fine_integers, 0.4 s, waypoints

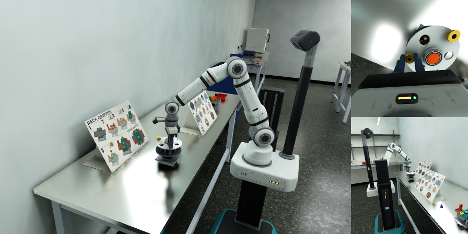R 287 -439 120, 0 -1 -100, -77 -63 1, 24. Base. Camera 1376 111 763, -84 -40 -36, -45 89 4
28664,-43854,11960,28332,-13390,23,2398,0,0,0

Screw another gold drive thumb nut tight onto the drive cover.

28684,-43777,11899,28447,-13139,25,3556,-5,-1,0
